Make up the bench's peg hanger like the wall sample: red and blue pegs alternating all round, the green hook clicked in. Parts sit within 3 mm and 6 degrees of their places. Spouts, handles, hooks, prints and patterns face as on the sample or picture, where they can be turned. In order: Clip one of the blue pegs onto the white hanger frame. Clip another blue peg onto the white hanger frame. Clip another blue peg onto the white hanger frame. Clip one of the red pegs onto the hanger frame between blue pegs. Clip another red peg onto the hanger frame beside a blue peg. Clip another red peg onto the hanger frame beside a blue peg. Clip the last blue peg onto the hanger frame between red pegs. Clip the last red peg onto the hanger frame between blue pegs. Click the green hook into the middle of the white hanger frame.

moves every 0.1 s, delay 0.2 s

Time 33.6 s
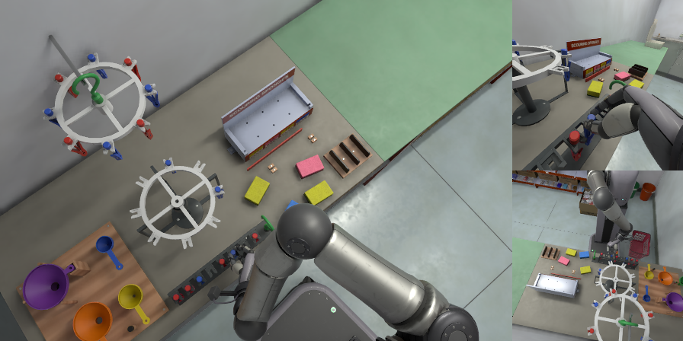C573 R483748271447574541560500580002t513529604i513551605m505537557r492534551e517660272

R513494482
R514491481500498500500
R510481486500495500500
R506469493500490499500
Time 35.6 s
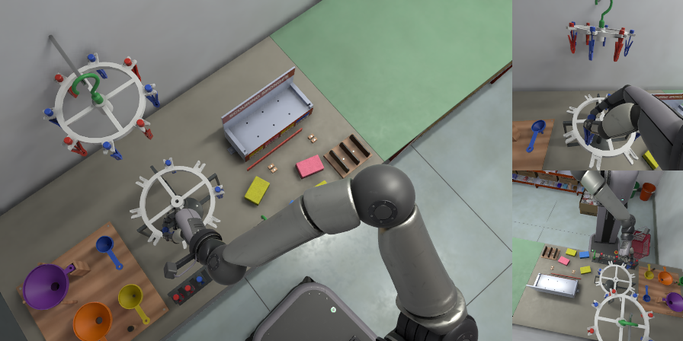C573 R444707281435575487480500598002t513529604i513551605m505537557r492535551e539639281

R445502522499481501500
R452501518500484501500
R464500513500488501500
R474499508500492501500
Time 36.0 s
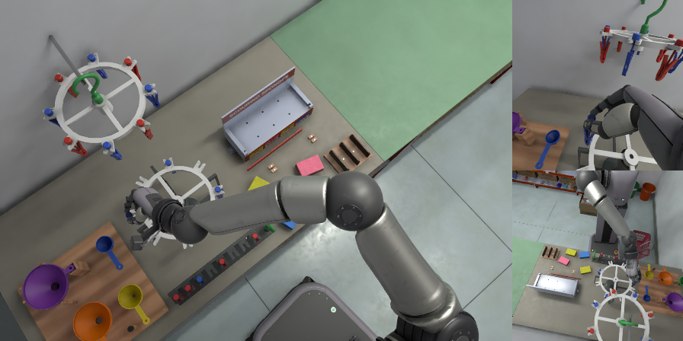C573 R425708289440575471457501590002t513529604i513551605m505537557r492535551e530647280

R486500504500495501500
hold
hold
hold
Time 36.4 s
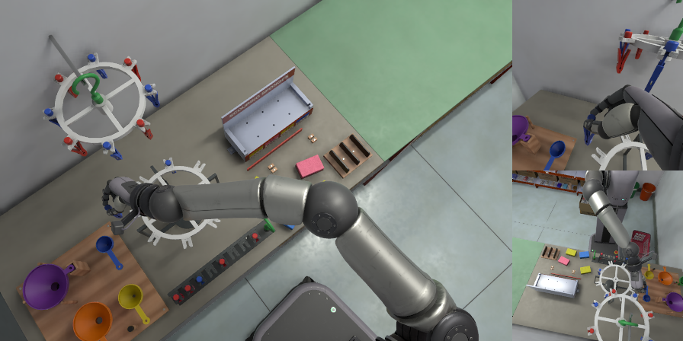C573 R417708292443574466449500586002t513529604i513551605m505537557r492535551e526654279

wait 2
R500499499
R500503498
R500509497500499500500
R500520496501498500500
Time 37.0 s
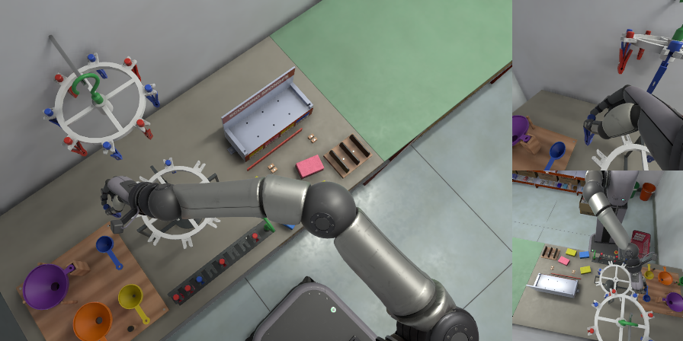C573 R417708292443574466449500586002t513529604i513551605m505537557r492535551e525654279

R500531497501497501500
R500539498
R500543499
R501540499
